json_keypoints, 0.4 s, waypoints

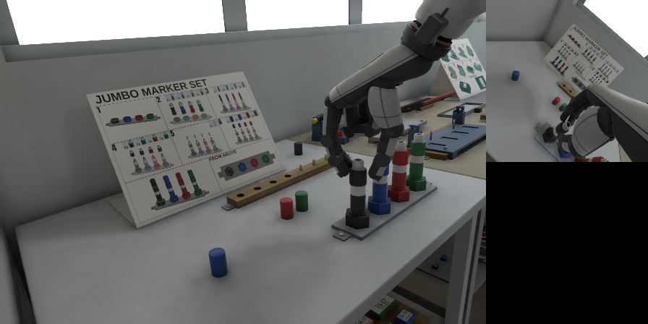R 455 174 967, 0 -2 -100, 93 37 -1, 29, tips 21 41 177, 33 92 178, 9 92 178, -14 57 94, -30 55 84. Base. Camera 60 553 1167, 87 -37 -32, -42 -90 -10
{"arm": {"points": [455.3, 175.9, 1087.2, 432.3, 165.1, 967.4, 477.9, 183.1, 967.1], "thumb": [21.4, 41.4, 176.9], "index": [33.3, 91.7, 178.3], "middle": [8.6, 91.7, 177.6], "ring": [-13.9, 56.7, 94.0], "little": [-30.2, 55.2, 84.4]}, "base": [0.0, 0.0, 0.000]}

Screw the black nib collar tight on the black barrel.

{"arm": {"points": [455.7, 174.3, 1086.5, 438.9, 156.4, 966.6, 472.1, 191.8, 966.4], "thumb": [21.7, 42.0, 176.3], "middle": [8.6, 91.8, 177.6], "ring": [-13.9, 56.8, 93.7], "little": [-29.9, 55.1, 84.3]}, "base": [0.1, 0.0, 0.000]}
